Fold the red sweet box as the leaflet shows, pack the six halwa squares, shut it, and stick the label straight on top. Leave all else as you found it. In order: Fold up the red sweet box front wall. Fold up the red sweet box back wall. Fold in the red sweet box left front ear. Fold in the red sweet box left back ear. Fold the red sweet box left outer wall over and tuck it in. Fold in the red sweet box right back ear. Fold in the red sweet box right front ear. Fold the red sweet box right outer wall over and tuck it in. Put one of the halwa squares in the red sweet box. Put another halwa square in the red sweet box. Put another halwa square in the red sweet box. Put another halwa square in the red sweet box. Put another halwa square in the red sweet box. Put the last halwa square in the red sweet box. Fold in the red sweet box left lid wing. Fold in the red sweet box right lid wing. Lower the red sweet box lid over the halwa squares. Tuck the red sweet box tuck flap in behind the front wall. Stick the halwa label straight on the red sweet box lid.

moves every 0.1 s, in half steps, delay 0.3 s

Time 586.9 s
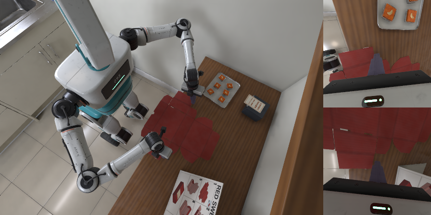C566 R521743279522597488583474451000e442687248 L567744365523596486583473452000e542671448

R503488507569520513500 L391504465496500495500
R503490507567518512500 L392504463497500493500
R500490507567518512500 L392504463497500493500
R500490507567520512500 L392504463496500495500
R500490507567520512500 L392502466496500495500e492514377
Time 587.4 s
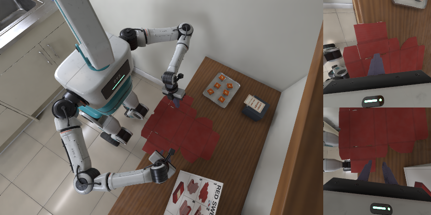C566 R521737280514589543574520436040e438690247 L539743355529594483581466453000e545672437

R501490510567518512500 L400506468496500495500e482516378
R502490508567518512500 L440524480e482518421
R502490508564518510500 L481538493500500500500e490524473
R501494505540512507500 L500540500e497524501
L503532499
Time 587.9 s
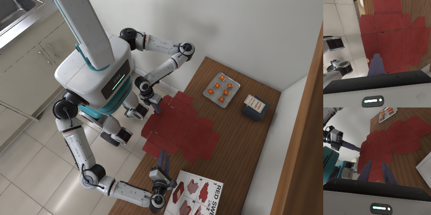C566 R521734282517547586558566452040e440700252 L509744346535591480579459454000e544677406

L503528499
L504530498
L509534496
L512536496
L513528494
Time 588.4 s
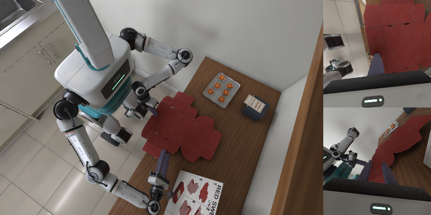C566 R522732283524520595551581471040e442706256 L507753345535591480579459454000e543682403

L508518495
L504508498
hold
hold
R517498526502500501490
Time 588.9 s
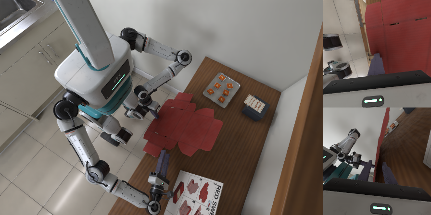C566 R522733283523520595551581470040e442706256 L510761343535591480579459454000e543686404

R534496553
R541496564501498503500
R542494562501500503500
R542492562
R539496560501500503500
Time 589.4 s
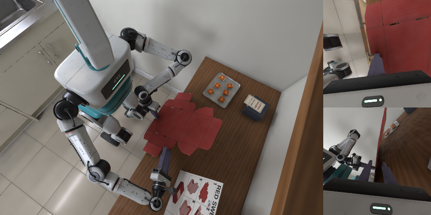C566 R525732289523520595550581471030e443707257 L510761343535591480579459454000e543686404

R529502557
R517508550500500500470
R508508530
hold
hold
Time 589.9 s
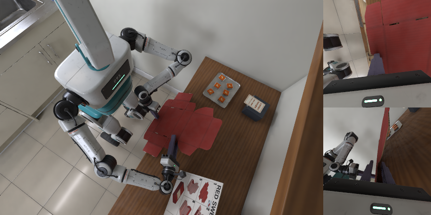C566 R536731306522520596549583472030e449709263 L510761343535591480579459454000e543686404

hold
hold
hold
hold
R500500500499500497500 L496500502
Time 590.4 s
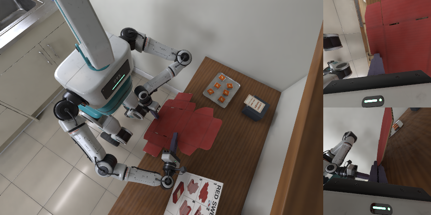C566 R537732309522520595549582472002e449710263 L510761343535591480579459454000e543686404

R503504499491500483500 L478500513
R503512495483500469500 L457502525
R500520481479500464500 L448502529
R493526468479502464500 L449502523
R488530465479502464500 L456496488
R485532467479500464500 L460490453e474492426
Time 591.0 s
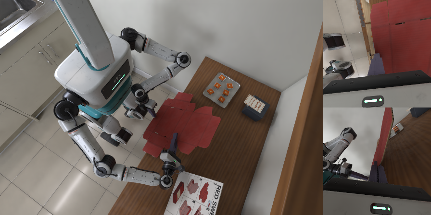C566 R537734309525524594561571465001e448711263 L503761347535591480579459454000e542688403

R479530469475500460500 L462488435e470472414
R476522474472500453500 L466486436500500500500e468482429
R476514486471498450500 L480484451e478490459
R481508496472498453500 L496478467
R489504498482500471500 L511456478
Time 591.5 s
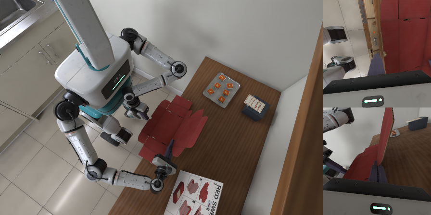C566 R533741300537532587580536453001e437714259 L492759338536591480579459454000e536688386

R496502500 L519434484e511476509
L532432482e514474515
L548442475e515468518
L557458467e515472521
L560478466e513484522
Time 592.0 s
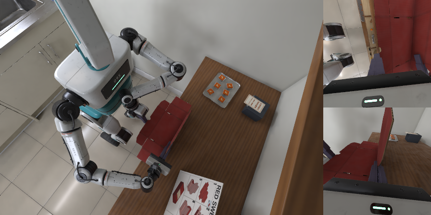C566 R530743298547534581586504449001e424717257 L492748331534592480579460453000e534683381

L555498470
L551512472
L541520478
L530524485
L520522491
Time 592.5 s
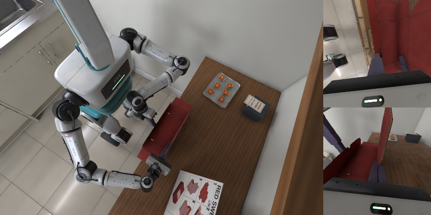C566 R530743298547534581586504449002e424717256 L506740323535591480579460454000e538678387

L510516494
L505510499
L503500502
L502468520
L503436541499500502500
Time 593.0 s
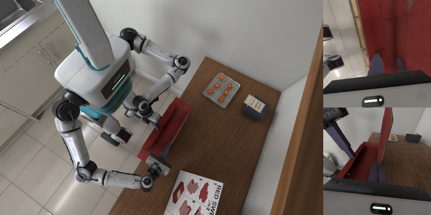C566 R530743298547534581586505449001e424717257 L511745320535591479579459454000e538679389

L504438560489502514500
L506458571478506529500
R500500500500498500500 L509484578472510539500e520556693
L509500575467510543500e485588717
L510508573466510545500e446582724
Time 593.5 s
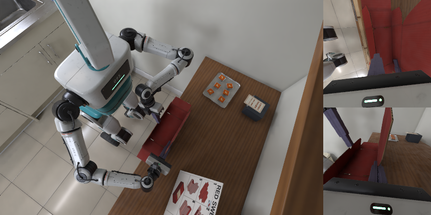C566 R529743298546534582586505449001e424717257 L512734330528592473581463455000e543675399

L510510576466512545500e415544717
L511510579465514547500e399492696
L512508577465512547500
L515506572464510544500
L514504562469508537500e442472561
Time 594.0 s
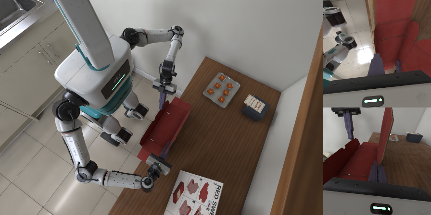C566 R529743298546534582586505450001e425717257 L514734351486582445587485454000e535691456

L509500536480504521500e470492526
L500500512
hold
hold
L498498499
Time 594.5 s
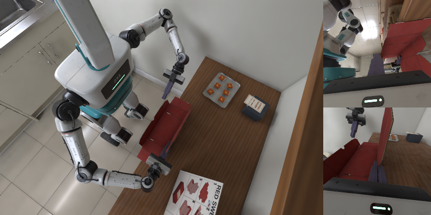C566 R529743298545534582586505450001e425717257 L518735366460557429587500451000e516683482

hold
hold
L498498499
hold
hold
L503508499499502502500
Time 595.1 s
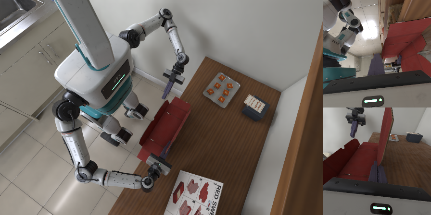C566 R529743298545534582586505450001e425717257 L518735366459558429587500450000e516683482

L512548491491510507500
L523578481485516510500
L541544466489512507500
L553490450
L534472432
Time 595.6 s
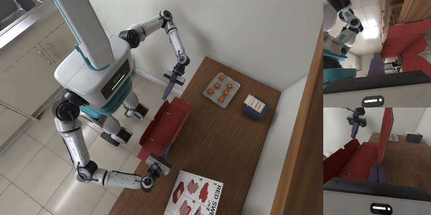C566 R529743298546534582586505450001e425717257 L519739365456555429585500447000e518687480

R499502502 L501482421
L472494423
L457502435
L467502462
L492500493
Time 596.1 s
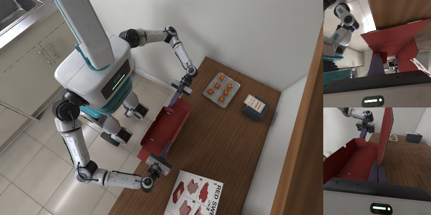C566 R529743298546534582586505450001e425717257 L526742350450550429582500442000e526702464

L525496529500500500500
L549494555
L564492568
L571492568500498500500
L580502541500482500500
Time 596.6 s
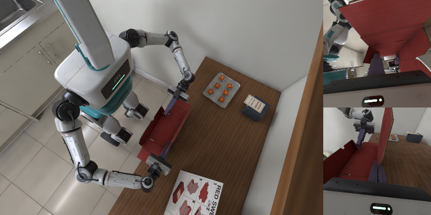C566 R529743298545534582587505450001e425717257 L523741343450550429582500443000e527704460

L588514508500466500500e495486516
L590518491500462500500
L592516483500466500500
L588510466500480500500
L575504452
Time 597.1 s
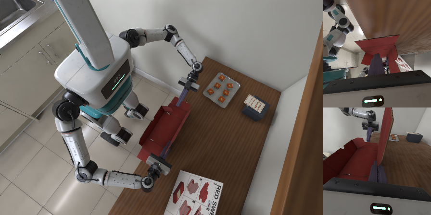C566 R529743298545534582586505450001e425717257 L543741356460550423589500454000e525699467

L529504440501498498500
L480508444
L441504478
L421498511
L419496498
